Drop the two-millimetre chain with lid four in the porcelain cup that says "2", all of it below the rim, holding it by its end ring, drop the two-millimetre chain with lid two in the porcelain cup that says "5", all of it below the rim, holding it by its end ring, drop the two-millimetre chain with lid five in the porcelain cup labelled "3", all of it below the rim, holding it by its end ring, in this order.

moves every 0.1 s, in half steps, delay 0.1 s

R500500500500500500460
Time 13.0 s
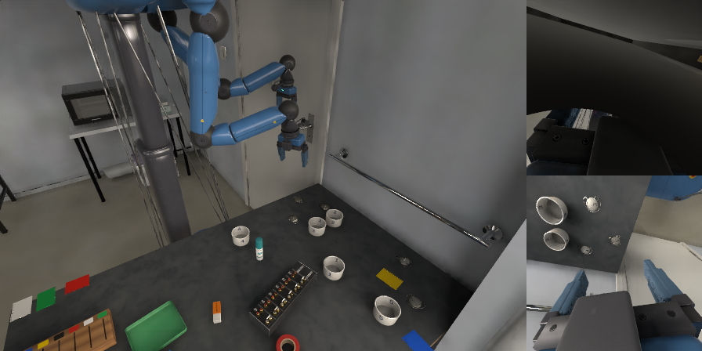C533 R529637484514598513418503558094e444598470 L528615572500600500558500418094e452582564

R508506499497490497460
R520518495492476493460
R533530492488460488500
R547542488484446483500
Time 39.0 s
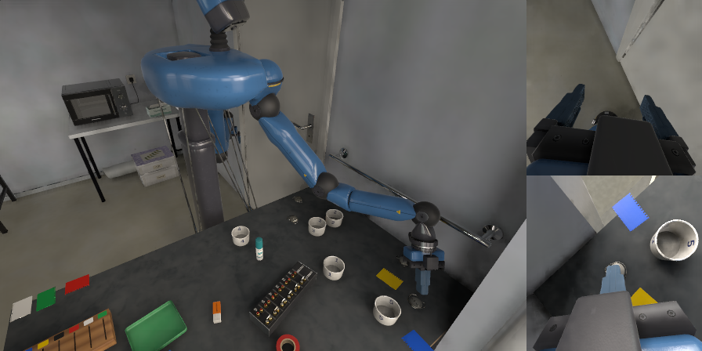C533 R614680364499588452400500501000e553640443 L444700663503592539600500492094e437671564

Re505534496 L500542500e500540500
Re505532496 L500540500e500540500
Re506530495 L500538500e500540500
Re506530495 L500536500e500538500
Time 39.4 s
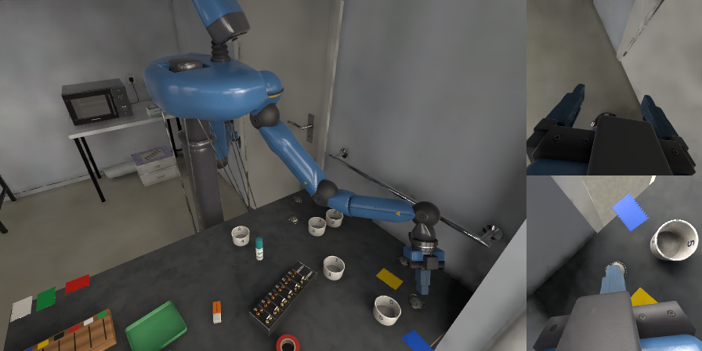C533 R614680364499588452400500501000e554645442 L444708663503592539600500492094e437678564

Re505526496 L500532500e500534500
R500500500e505522496 L500526500e500530500
Re505518496 L500524500e500524500
Re503514497 L500520500e500518500
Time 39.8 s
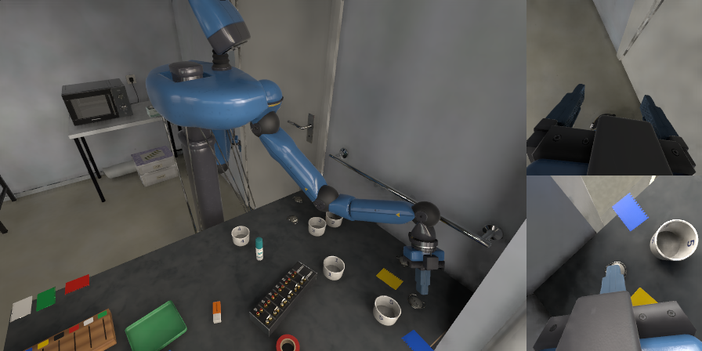C533 R614680364499588452400500501000e555652441 L444716663503592539600500492094e437687564

R500502500 L500514500e500514500
L500510500e500510500
hold
hold
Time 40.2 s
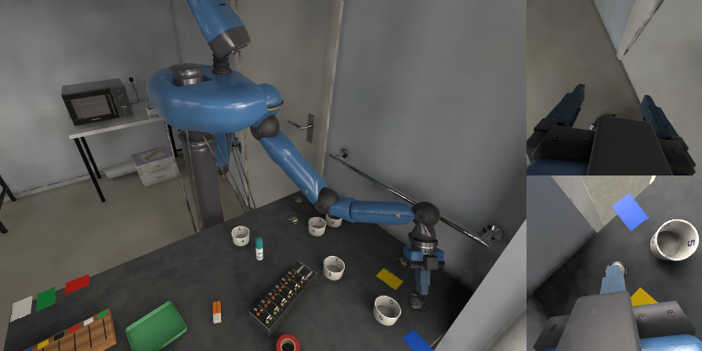C533 R614680364499588452400500501000e556653440 L444718663503592539600500492094e437689564

hold
R501504502506508495519
R502508504513516490500
R503510507520526487500
R505514511528534483500
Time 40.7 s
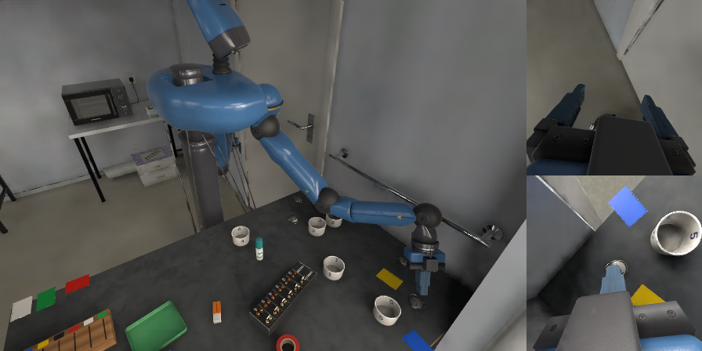C533 R614682365500591459401504510000e556652439 L444718663503592539600500492094e437689564

R507516515531540482500
R507514516532542483500
R510512517533544485500
R507512516534544489500
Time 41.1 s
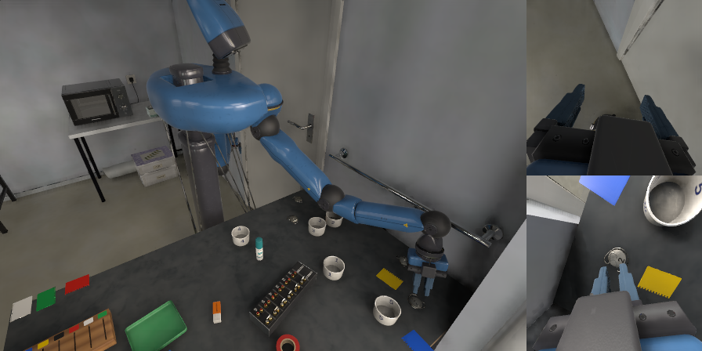C533 R616685368502598481409510541019e557645434 L444718663503592539600500492094e437689564

R507510516532540492500
R507508515526534495500
R505504511518524496500
R503502507513514499500
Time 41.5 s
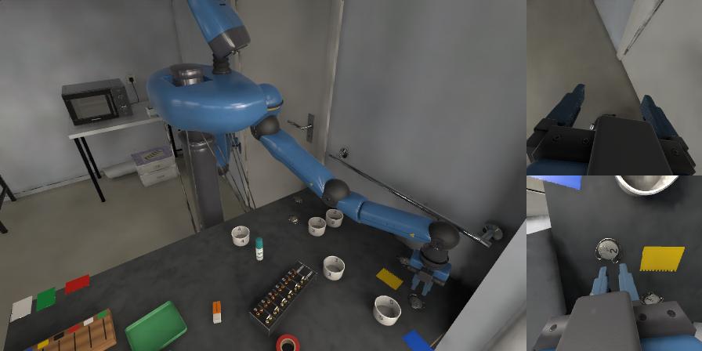C533 R617687371505600503427502568019e559633427 L444718663503592539600500492094e437689564

R502500504506508499500
R503498501
hold
hold
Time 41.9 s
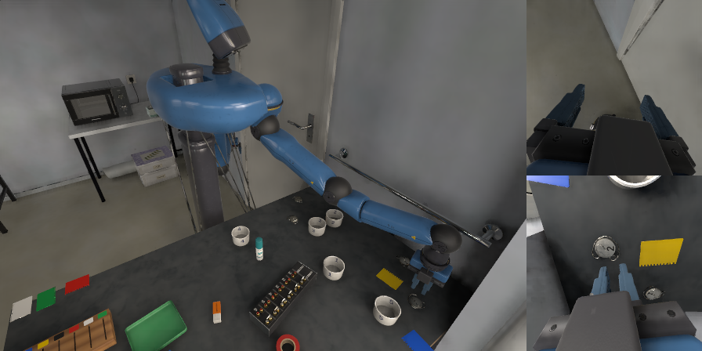C533 R618687372505600506429500571019e559631426 L444718663503592539600500492094e437689564

R500514500
R500528500
R500530500
R500526500
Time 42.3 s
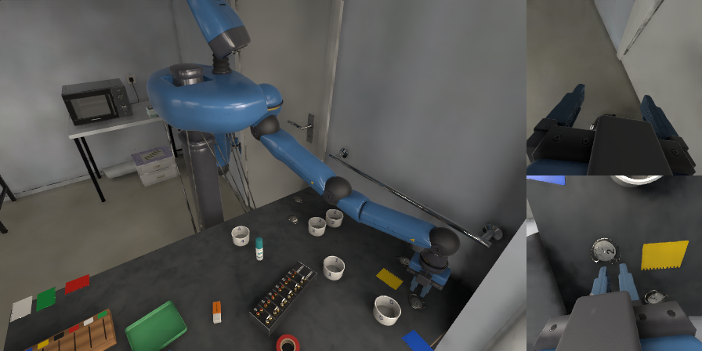C533 R618692372505600506429500570019e559631426 L444718663503592539600500492094e437689564

R500520500
R500512500
R500508500
hold
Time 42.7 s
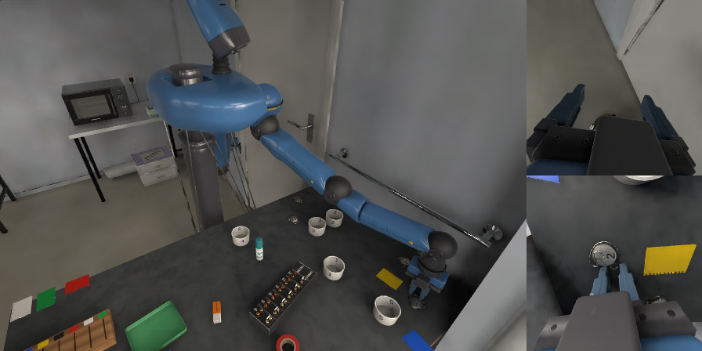C533 R618694372505600505429500570019e559630426 L444718663503592539600500492094e437689564

hold
R500508500500500500496
hold
hold
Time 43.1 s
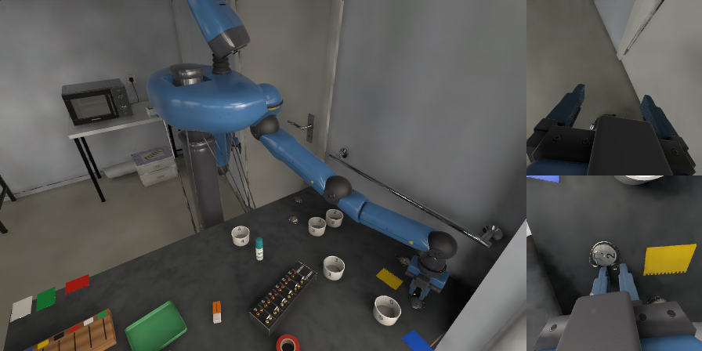C533 R618694372505600505429500570019e559631426 L444718663503592539600500492094e437689564

hold
R500508500500500500496
R500508500500500500496
hold
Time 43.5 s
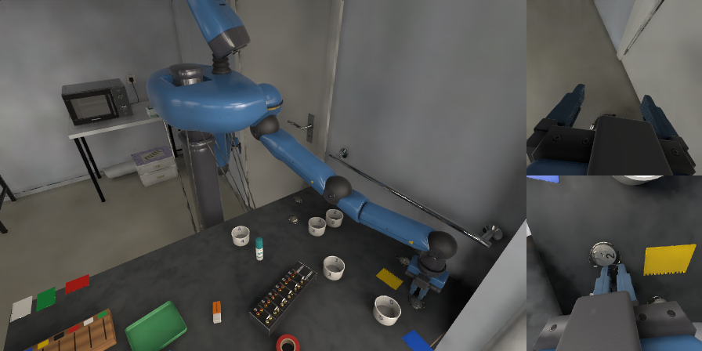C533 R618694372505600505429500571011e559631426 L444718663503592539600500492094e437689564

R502508499502500499497
hold
hold
R500508500
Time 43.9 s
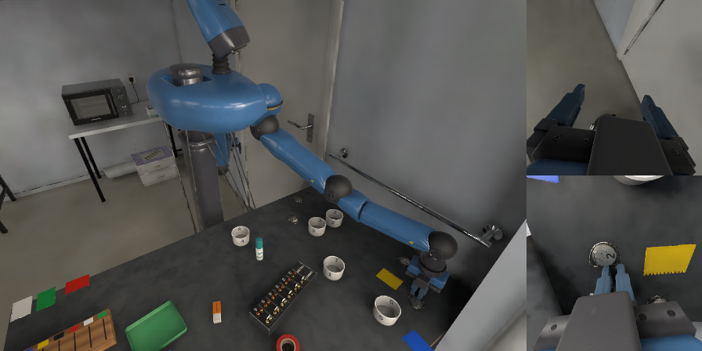C533 R618694372505600506429500571011e560630426 L444718663503592539600500492094e437689564

hold
hold
R499494498500492500500
R498480496500482500500
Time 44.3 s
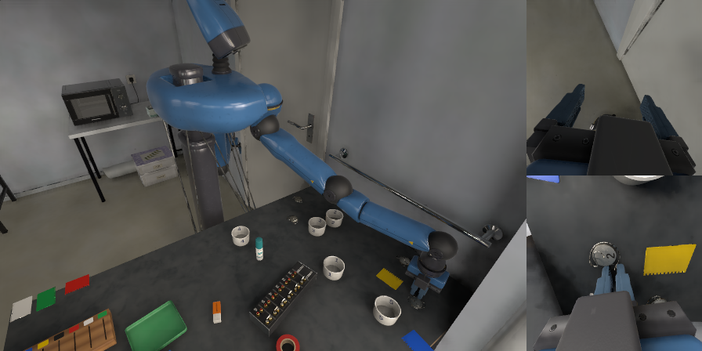C533 R618693372505600506428500569007e559630426 L444718663503592539600500492094e437689564

R493464490496460502497
R491462489496456502500
R495480494498476501500 L498500501
R497496499
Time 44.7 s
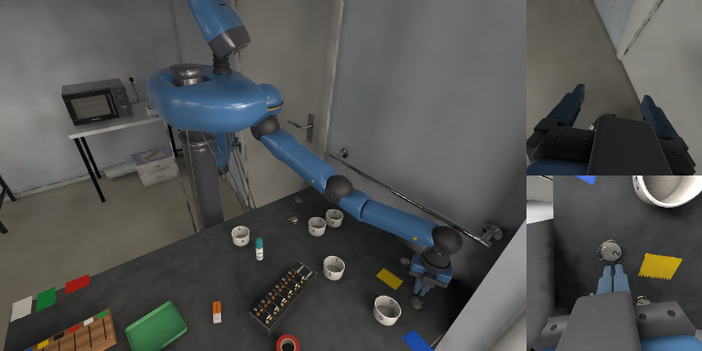C533 R616687370503600505413500549000e560628425 L444718663503592539600500492094e437689564

hold
hold
R502502504500506500521
R504502509500512500500
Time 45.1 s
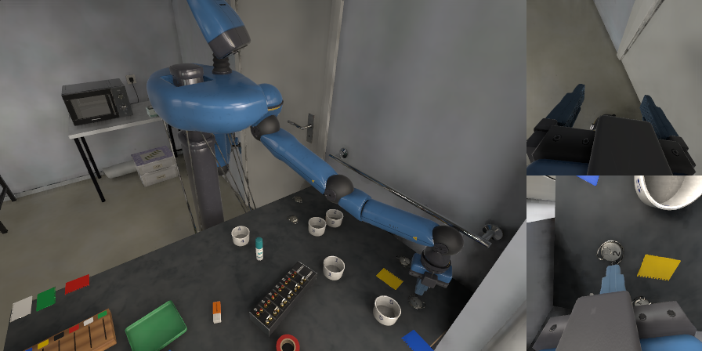C533 R617688370503600505414500551000e559629425 L444718663503592539600500492094e437689564

R508504512500518500500
R509504511500520500500
R507504510500518500500
R504502509500512500500
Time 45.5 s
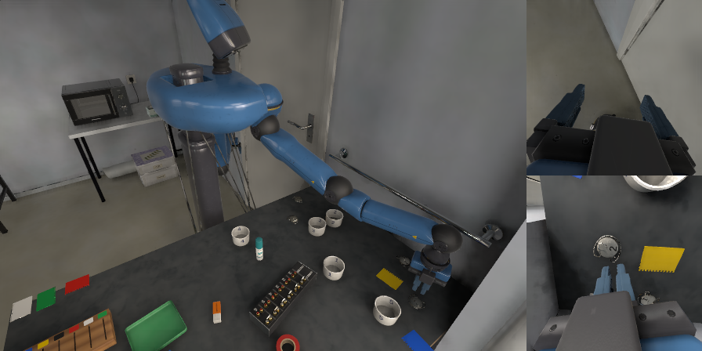C533 R618689373503600504422500562021e560632427 L444718663503592539600500492094e437689564

hold
hold
hold
R501500497499488498500
R500500496499476498500
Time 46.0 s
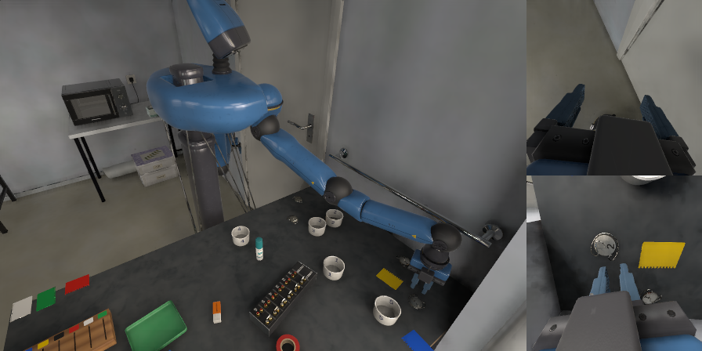C533 R618689373503600504422500563021e560632427 L444718663503592539600500492094e437689564

R499500494499470498500
R500502496499466498500
R502502495499464498500
R502500495497466499500
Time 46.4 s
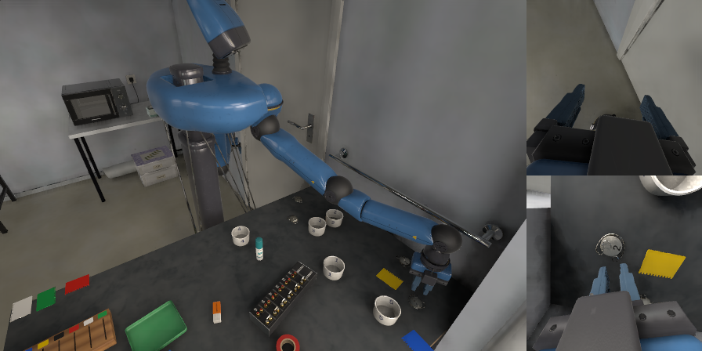C533 R619689372504600504409502542021e560630426 L444718663503592539600500492094e437689564

R500500496497466499500
R501502497499464498500
R502500495499464498500
R501500497497466499500
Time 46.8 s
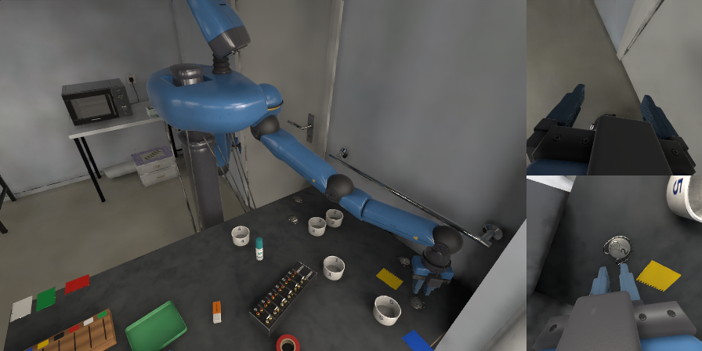C533 R619689371504600504402503520021e560628426 L444718663503592539600500492094e437689564

R501500497497466499500
R503502497499466498500
R503500497499466498500
R501502497499464498500
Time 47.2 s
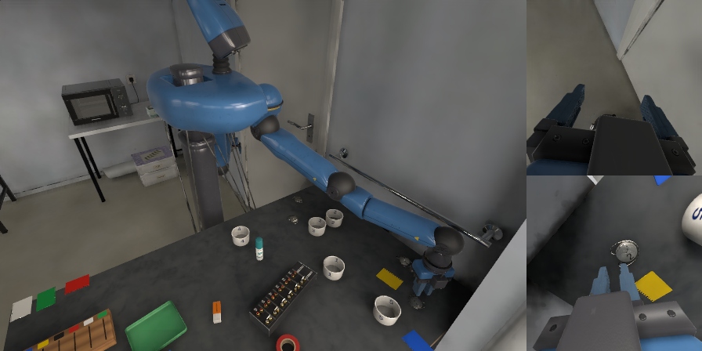C533 R619690370504600504401504490021e561624425 L444718663503592539600500492094e437689564

R501502497497464499500
R502500499497466499500
R502502499499466498500
R502500499499466498500
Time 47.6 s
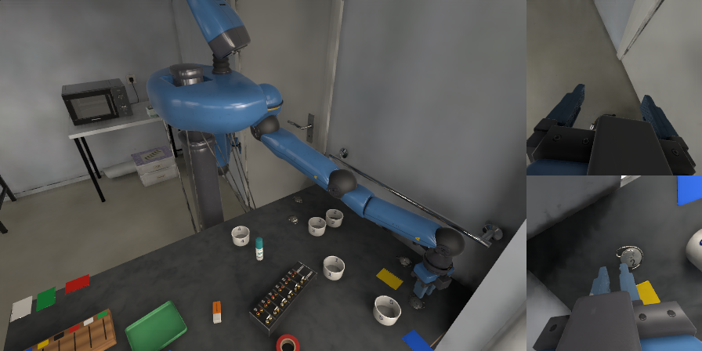C533 R620690370504600504407505464021e562622424 L444718663503592539600500492094e437689564

R500500500499466498500
R500502500497464499500e506476495
R502500499497464499500
R500500500499466498500
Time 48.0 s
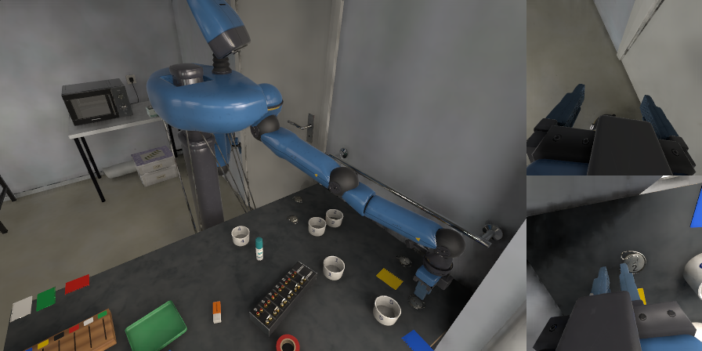C533 R620690370504600504420505440021e562618424 L444718663503592539600500492094e437688564

R500504500499466498500
R502500499497466499500
R501500502498464501500
R498502501500464500500e499504503
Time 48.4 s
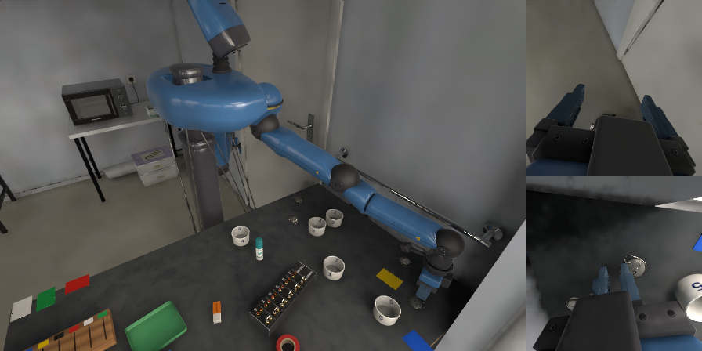C533 R620691370504600503439505421021e563617424 L444718663503592539600500492094e437688564

R500502500499466498500
R500502500499466498500
R499500503497466499500
R498502501497466499500
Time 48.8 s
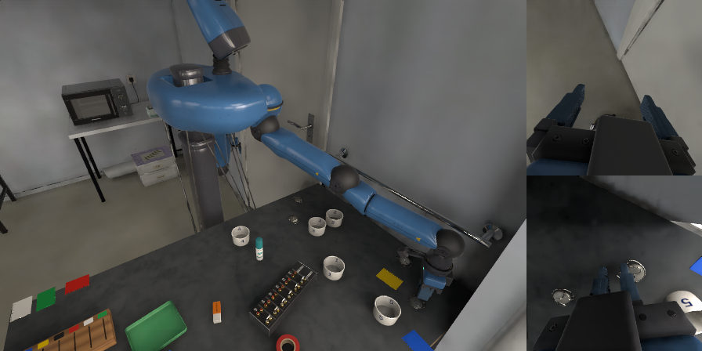C533 R620691370504600504462505407021e562622424 L444718663503592539600500492094e437689564

R498504501499464498500
R498502501499464498500
R499502503499466498500
R499502503497466499500
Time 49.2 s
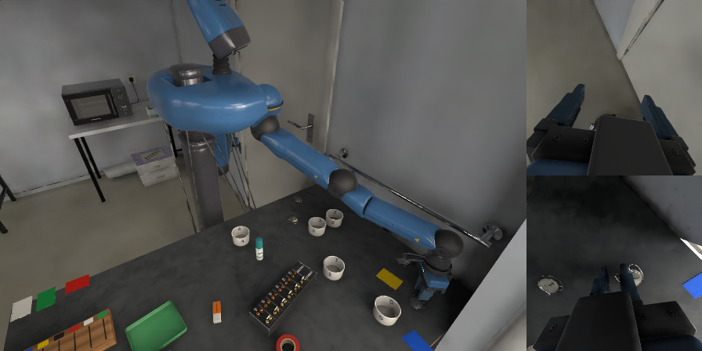C533 R620692370504600504489504401021e562624425 L444718663503592539600500492094e437689564

R497504503497466499500
R497504503499466498500
R496502502500466500500
R498502501498464501500
